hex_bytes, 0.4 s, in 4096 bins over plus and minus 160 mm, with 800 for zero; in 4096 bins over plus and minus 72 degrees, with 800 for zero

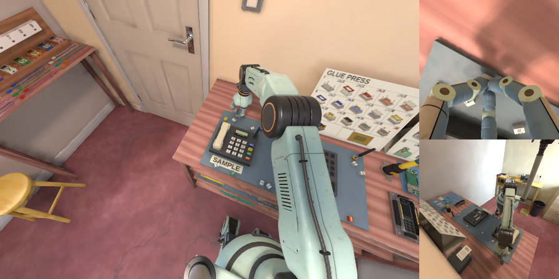R 164 669 541, -1 100 0, 93 1 -36, 6, tips 0 -11 147, 7 4 147, -12 7 147. Base. Camera 1508, 0 88 48, 100 0 0

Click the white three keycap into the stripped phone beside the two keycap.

749A425FB800800800FFF800800800800800800800800800800800800
